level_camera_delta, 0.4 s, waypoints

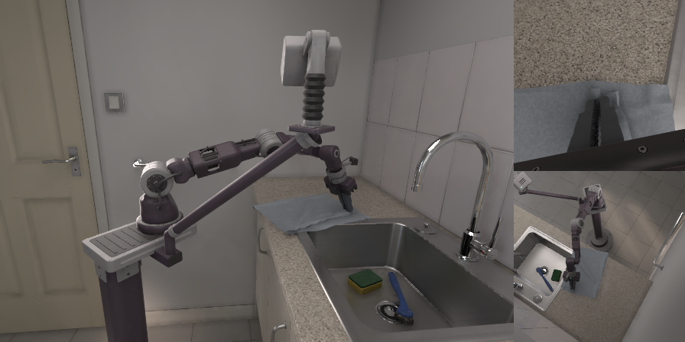R 361 430 1045, 40 88 24, 55 -2 -83, 6. Camera 1359, 0 27 96, 100 -2 0

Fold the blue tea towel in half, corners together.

R500495500500500500501
